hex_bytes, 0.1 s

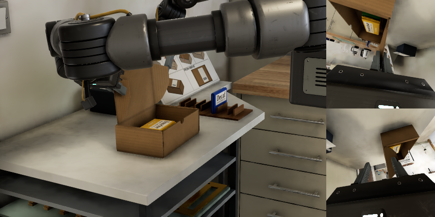R -33 339 1560, -25 74 -62, 90 -6 -44, 59. L -120 338 1348, 44 55 71, -87 7 49, 7. Camera 1403, -1 28 96, 100 3 0

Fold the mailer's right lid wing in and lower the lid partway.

7BB86284080080080074F800800800800800800FFF
